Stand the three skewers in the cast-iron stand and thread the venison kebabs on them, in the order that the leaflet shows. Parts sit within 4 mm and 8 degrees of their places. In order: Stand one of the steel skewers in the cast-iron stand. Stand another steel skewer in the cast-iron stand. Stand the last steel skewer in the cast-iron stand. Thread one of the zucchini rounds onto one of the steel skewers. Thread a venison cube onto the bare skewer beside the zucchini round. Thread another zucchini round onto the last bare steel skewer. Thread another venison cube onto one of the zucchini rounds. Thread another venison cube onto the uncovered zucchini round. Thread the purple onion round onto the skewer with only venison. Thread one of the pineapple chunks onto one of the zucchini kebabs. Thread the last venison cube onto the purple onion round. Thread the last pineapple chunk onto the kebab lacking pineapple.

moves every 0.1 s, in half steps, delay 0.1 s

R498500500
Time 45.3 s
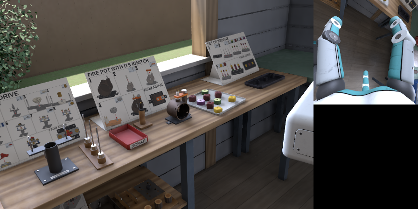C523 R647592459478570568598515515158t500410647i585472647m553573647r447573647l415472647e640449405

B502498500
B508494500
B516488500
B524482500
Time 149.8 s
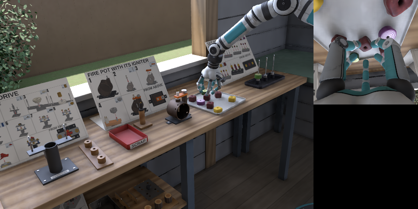C523 R562649638482597517411477539050t500467646i532490647m520526646r481527647l469490647e636530572

R502528500
R504526500
R502518500t500501500i497500499m499500500r501498499l502501500
R502508500t500504500i494501499m497497500r503495499l505502500
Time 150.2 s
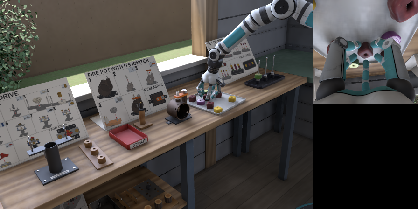C523 R562656638482597516411477539050t500467646i532490647m520526646r481527647l469490647e634534573

R502504500t500508500i491502500m495494500r505492500l508503500
Rt500510500i490503500m494492500r507491500l510503500
Rt500511500i490503500m493491500r506492500l510503500
Rt500499500i499500500m501501500r500500499l505502500
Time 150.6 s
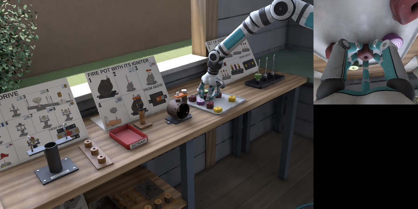C523 R562657638482597516411477539037t500474647i524492647m516522647r485521647l476492647e634535573

Rt500504498i494502497m497495497r504494496l506502497
Rt500508495i488504493m494490493r508488493l511503493
Rt500512494i483505491m491486492r510485492l515505491
R502492500
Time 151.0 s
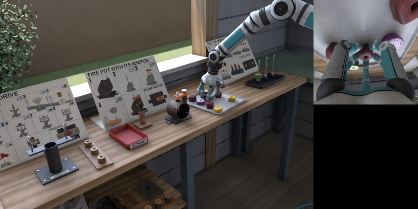C523 R562657638482597516411477539034t500475647i523492647m515521646r486520647l478493647e634535573

R504468500r508487493
R506438501m493489494
R519416508
R532408517498502500500
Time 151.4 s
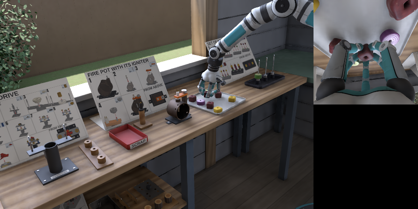C523 R562651639482597517411477539032t500476646i523492647m514520646r487519646l478493647e636531572

R549414527498506498500
R562426538500508498500
R573438543500508500500
R579446546498510500500
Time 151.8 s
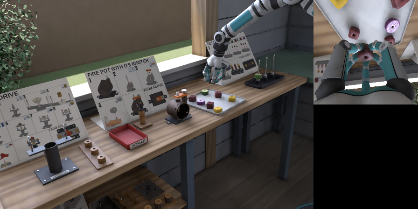C523 R572633644483597517412477543032t500476646i523492647m514520646r487519646l478493647e644519571

R583454548498512498500
R585460550500512498500
R585464550500512498500
R585466550500512498500
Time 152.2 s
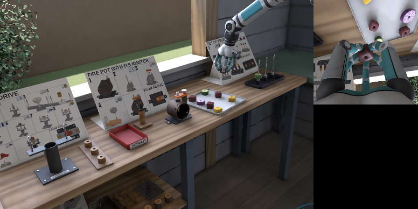C523 R590622655485597517416478550032t500476646i523492647m514520646r487519646l478493647e654512573

R585470550500512498500m494489494r507487493l515504492
R588472551500512500500
R588474551500512500500
R590476551500512498500
